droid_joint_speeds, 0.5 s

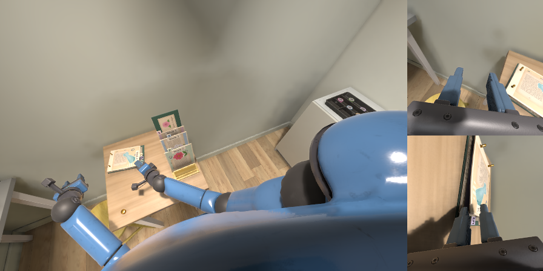R joints -48 10 69 129 21 -35, 531 189 839, 79 47 -39, 33 21 92, 20. L joints 32 -9 116 10 -52 165, 499 442 938, 76 32 -56, 35 -94 -5, 42. Torso joints 706. Base. Camera 97 -25 1620, 52 -20 -83, -36 -93 0

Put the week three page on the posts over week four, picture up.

[0.00, -0.16, 0.44, 0.23, 0.07, -0.32, 0.79, 0.00, 0.00, 0.00, 0.00, 0.00, 0.00, 0.56, 0.000, 0.000, 0.000, 0.000]
